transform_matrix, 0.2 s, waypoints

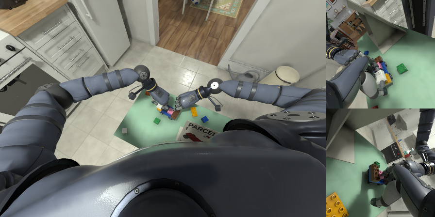R 338 -164 63, 24 29 -93, -32 93 21, 52, tips 15 1 124, 15 93 125, 6 44 74, -10 40 66, -21 39 60. L 354 -50 82, 0 3 -100, 69 73 2, 16, tips 17 -24 108, 18 -66 108, 6 -45 63, -10 -43 56, -22 -42 51. Base. Head -13 67. Camera 106 -13 654, 38 -8 -92, -22 -98 0
right matrix: -0.917 -0.316 0.242 0.338 -0.243 0.926 0.291 -0.164 -0.315 0.208 -0.926 0.063; gripper: 0.052; thumb: 0.015 0.001 0.124; index: 0.015 0.093 0.125; middle: 0.006 0.044 0.074; ring: -0.010 0.040 0.066; little: -0.021 0.039 0.060
left matrix: -0.726 0.688 -0.002 0.354 0.687 0.726 0.032 -0.050 0.023 0.022 -0.999 0.082; gripper: 0.016; thumb: 0.017 -0.024 0.108; index: 0.018 -0.066 0.108; middle: 0.006 -0.045 0.063; ring: -0.010 -0.043 0.056; little: -0.022 -0.042 0.051
base: 0.000 0.000 0.000
head: -0.218 1.175

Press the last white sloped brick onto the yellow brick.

right matrix: -0.917 -0.325 0.233 0.338 -0.255 0.924 0.286 -0.166 -0.308 0.203 -0.930 0.060; gripper: 0.050; index: 0.017 0.088 0.125; middle: 0.007 0.044 0.075
left matrix: -0.720 0.694 0.004 0.355 0.694 0.720 0.021 -0.050 0.011 0.018 -1.000 0.073; gripper: 0.002; thumb: 0.017 -0.032 0.103; index: 0.019 -0.056 0.104; middle: 0.006 -0.045 0.064; ring: -0.011 -0.043 0.056; little: -0.021 -0.042 0.051
base: 0.000 0.000 0.001
